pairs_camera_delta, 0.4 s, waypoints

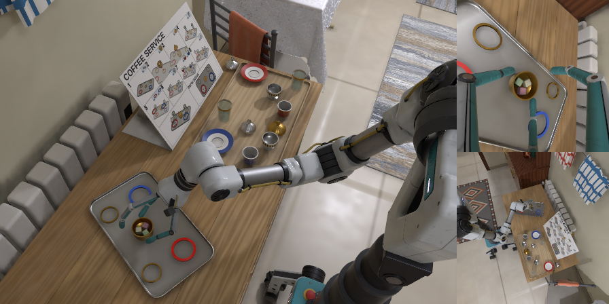R -246 203 1077, -65 62 44, -64 -76 13, 80, tips 0 -47 199, 40 23 199, -40 24 200. Base. Camera 1049, 5 -60 -80

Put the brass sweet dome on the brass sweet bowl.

position x=+4 y=-64 z=-87 grip=-1 thumb thumb_x=+0 thumb_y=+0 thumb_z=+0 index index_x=+0 index_y=+0 index_z=+0 middle middle_x=+0 middle_y=+0 middle_z=+0 | base forward=+0 left=+0 turn_left=+0.0
